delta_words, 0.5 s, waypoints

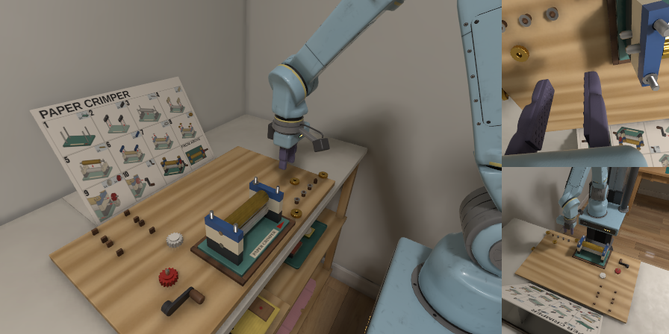R 87 327 554, 0 100 0, -58 0 -81, 31. Camera 1277, 1 52 85, 100 -2 0

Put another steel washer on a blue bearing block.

R right 91 down 85 away 55 tipaway 0
